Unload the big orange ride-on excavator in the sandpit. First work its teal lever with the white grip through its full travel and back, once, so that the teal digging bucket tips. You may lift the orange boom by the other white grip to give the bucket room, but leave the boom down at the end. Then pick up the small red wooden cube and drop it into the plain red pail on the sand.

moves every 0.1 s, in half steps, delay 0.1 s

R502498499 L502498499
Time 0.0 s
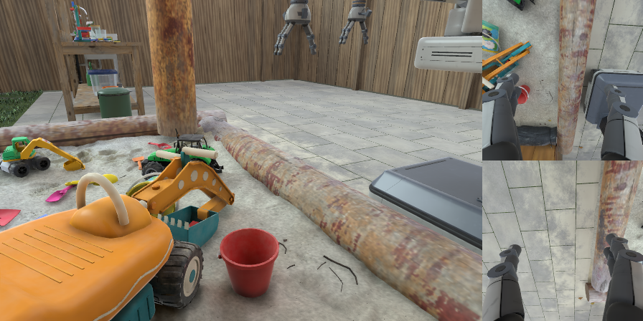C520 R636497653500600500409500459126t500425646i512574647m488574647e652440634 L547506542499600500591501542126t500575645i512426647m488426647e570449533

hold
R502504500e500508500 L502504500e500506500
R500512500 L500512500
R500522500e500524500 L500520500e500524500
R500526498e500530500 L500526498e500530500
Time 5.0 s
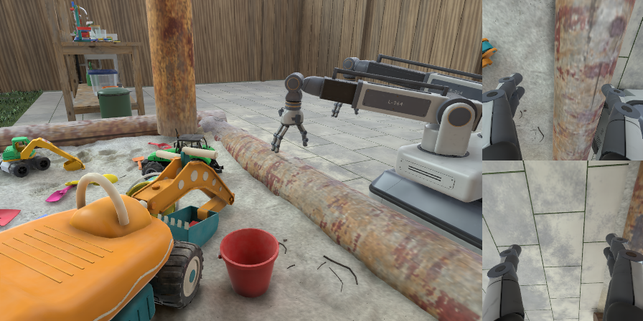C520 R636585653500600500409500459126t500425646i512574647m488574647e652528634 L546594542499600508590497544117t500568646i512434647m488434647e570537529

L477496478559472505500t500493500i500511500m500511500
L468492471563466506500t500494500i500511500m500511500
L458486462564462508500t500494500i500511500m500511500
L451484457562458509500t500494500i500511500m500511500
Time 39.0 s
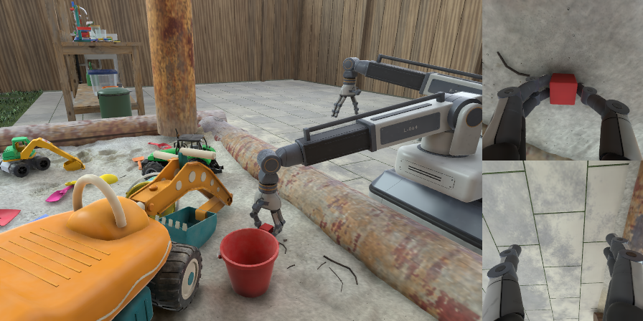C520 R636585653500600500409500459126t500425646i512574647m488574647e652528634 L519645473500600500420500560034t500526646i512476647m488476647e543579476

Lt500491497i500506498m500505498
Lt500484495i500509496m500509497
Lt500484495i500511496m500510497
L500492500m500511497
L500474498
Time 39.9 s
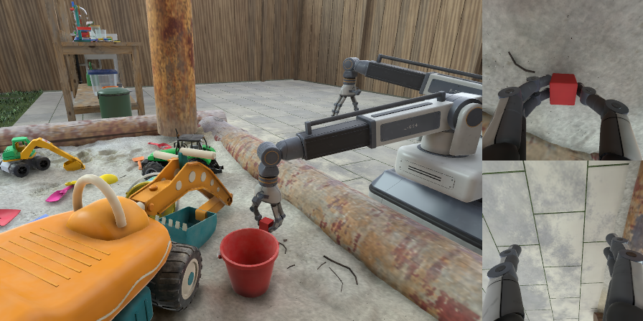C520 R636585653500600500409500459126t500425646i512574647m488574647e652528634 L519637472500600500420500560031t500525645i512477646m488477646e543572476

L490382473
L483394446499500504500
L477416420498500508500
L471448396496500509500
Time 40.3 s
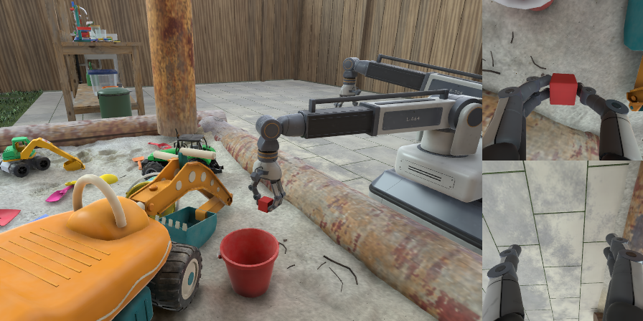C520 R636585653500600500409500459126t500425646i512574647m488574647e652528634 L517615466499600500420499560031t500525645i512477646m488477646e542554471

L465474384496500509500
L463494377496500509500
L465500380495500511500
L468510391495500511500
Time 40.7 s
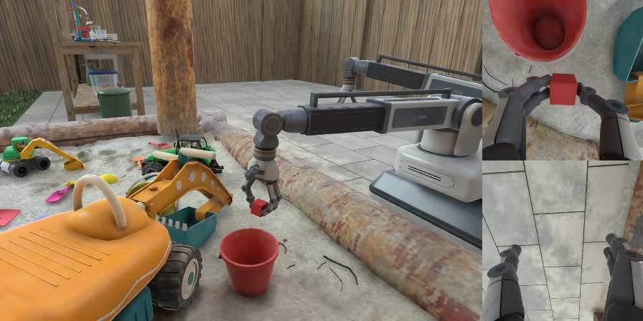C520 R636585653500600500409500459126t500425646i512574647m488574647e652528634 L510609443493600497420496560031t500525645i512477646m488477646e538549453

L475520405496500507500
L480532431
L489536456497500503500
L495524480
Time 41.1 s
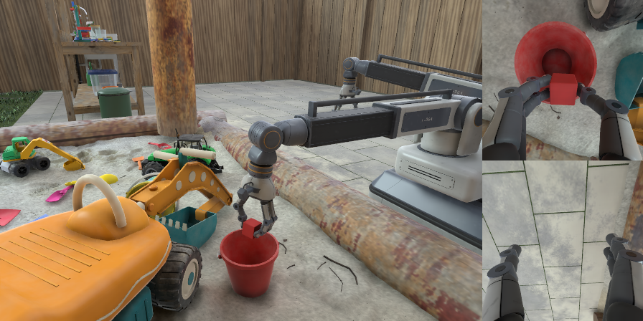C520 R636585653500600500409500459126t500425646i512574647m488574647e652528634 L504613424488599495420493560031t500525645i512477646m488477646e535553437

L500508492
L500498500500500500500
hold
hold
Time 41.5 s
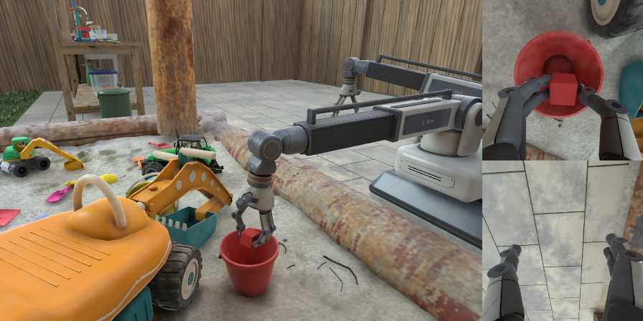C520 R636585653500600500409500459126t500425646i512574647m488574647e652528634 L504617421487599494421493560031t500525645i512477646m488477646e535556435

Lt500493498i500506499m500506499
Lt500499500i500501500m500501500
L500494500t500502500i500498500m500499500
Lt500503500i500497500m500497500
Lt500503500i500496500m500496500
Lt500508500i500492500m500491500
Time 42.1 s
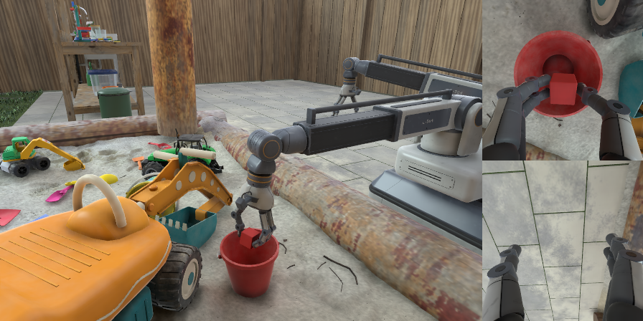C520 R636585653500600500409500459126t500425646i512574647m488574647e652528634 L504616421487599494421493560036t500528645i512474647m488475647e534556435

Lt500515500i500484500m500484500
Lt500522500i500477500m500478500
Lt500525500i500474500m500475500
hold
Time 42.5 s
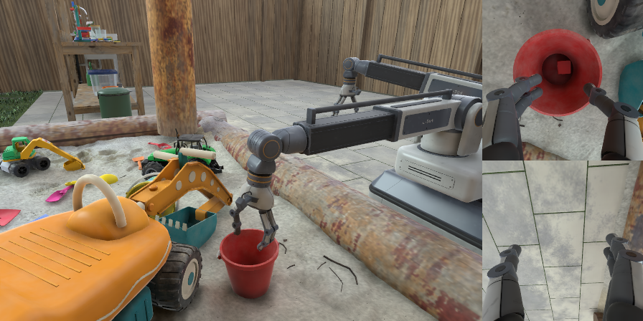C520 R636585653500600500409500459126t500425646i512574647m488574647e652528634 L504616421487599494421493560072t500545646i512456647m488457647e534556435

hold
hold
Lm500498500
hold
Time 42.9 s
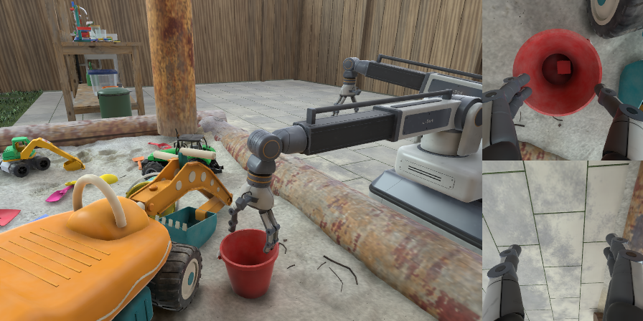C520 R636585653500600500409500459126t500425646i512574647m488574647e652528634 L504616421487599494421493560099t500559645i512442647m488443647e534556435

hold
hold
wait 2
L502494500
hold
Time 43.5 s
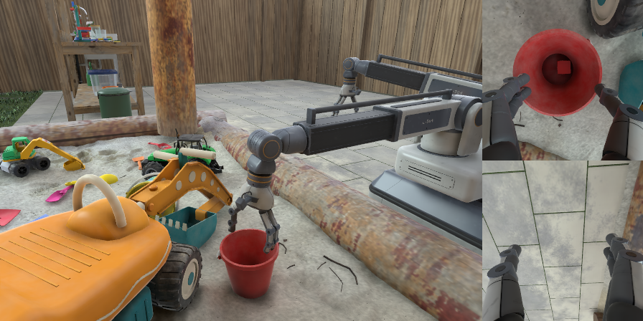C520 R636585653500600500409500459126t500425646i512574647m488574647e652528634 L504616421487599494421493560100t500559645i512442647m488442647e534556435

L502482500
L504462501
L513438505
L526420511
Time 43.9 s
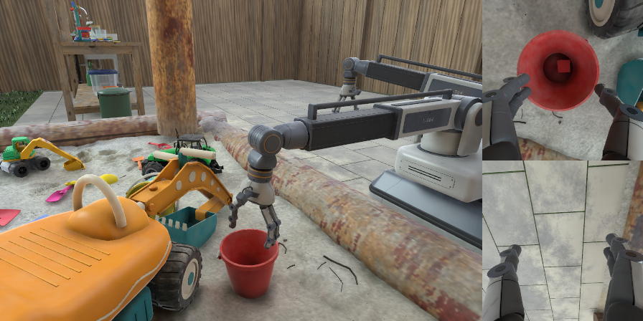C520 R636585653500600500409500459126t500425646i512574647m488574647e652528634 L504612421487599494421493560100t500559645i512442647m488442647e535553435

L546418522
L566424531
L576438536
L569452530
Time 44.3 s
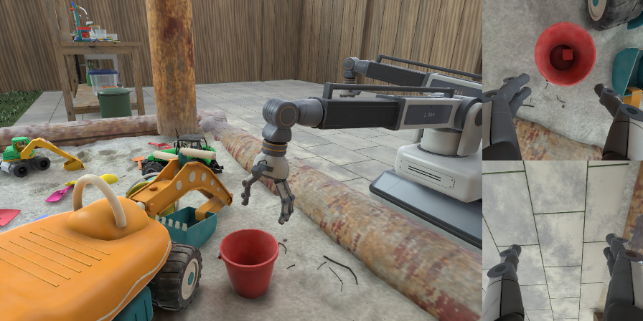C520 R636585653500600500409500459126t500425646i512574647m488574647e652528634 L515597426487599494421493560100t500559645i512442647m488442647e543540439

L548468521
L524484510
hold
L500498500
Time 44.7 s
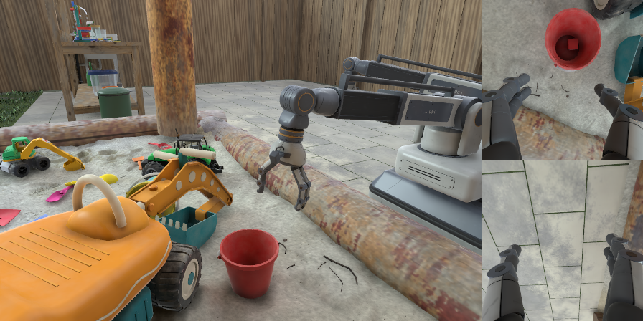C520 R636585653500600500409500459126t500425646i512574647m488574647e652528634 L523592430487599494420493560100t500559645i512442647m488442647e553535444

hold
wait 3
L500498498
hold
hold
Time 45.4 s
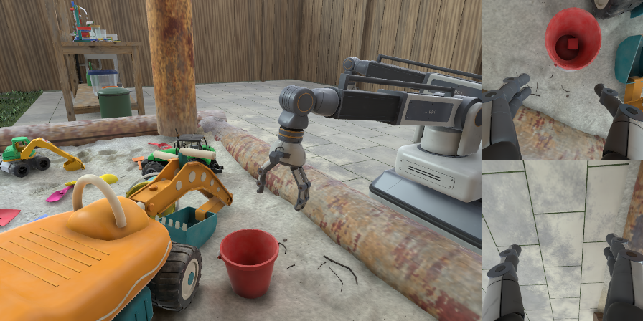C520 R636585653500600500409500459126t500425646i512574647m488574647e652528634 L523592430487599494420493560100t500559645i512442647m488442647e553535444

hold
hold
hold
hold
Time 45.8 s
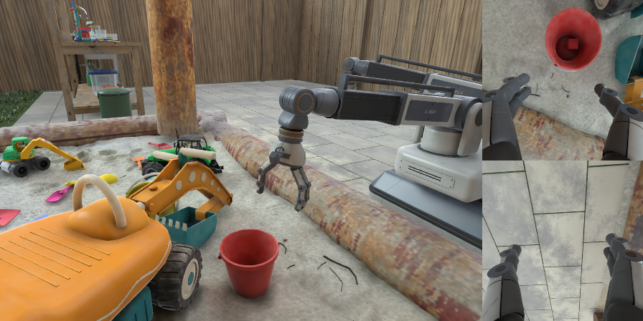C520 R636585653500600500409500459126t500425646i512574647m488574647e652528634 L523592430487599494420493560100t500559645i512442647m488442647e553535443

hold
hold
hold
hold
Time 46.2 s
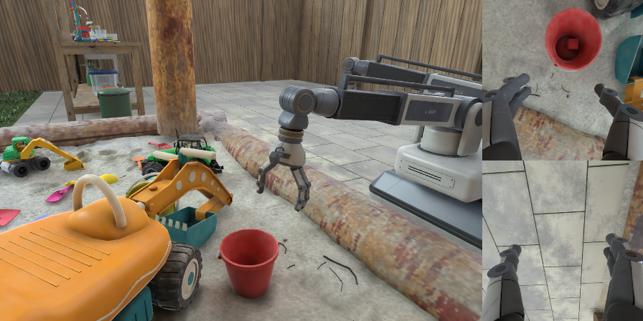C520 R636585653500600500409500459126t500425646i512574647m488574647e652528634 L523592430487599494420493560100t500559645i512442647m488442647e553535443

done
